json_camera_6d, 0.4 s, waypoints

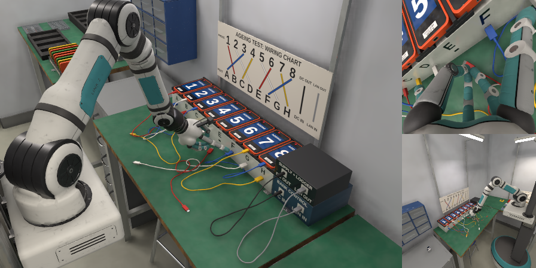R 18 37 1374, 57 42 71, -63 78 4, 2, tips 0 -9 146, 107 -35 134, 7 5 149, -7 6 148, -109 -35 133. Base. Camera 861, -1 -82 -57
{"arm": {"position": [0.018, 0.037, 1.374], "rotation": [0.538, 0.469, -0.701, -0.626, 0.779, 0.041], "gripper": 0.002, "thumb": [0.000, -0.009, 0.146], "index": [0.107, -0.035, 0.134], "middle": [0.007, 0.005, 0.149], "ring": [-0.007, 0.006, 0.148], "little": [-0.109, -0.035, 0.133]}, "base": [0.000, 0.000, 0.000]}

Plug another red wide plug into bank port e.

{"arm": {"position": [0.023, 0.046, 1.374], "rotation": [0.535, 0.474, -0.700, -0.634, 0.772, 0.037], "gripper": 0.014, "thumb": [0.000, -0.016, 0.146], "index": [0.113, -0.036, 0.129], "middle": [0.010, 0.011, 0.147], "ring": [-0.009, 0.013, 0.146], "little": [-0.113, -0.036, 0.129]}, "base": [0.000, 0.000, 0.000]}
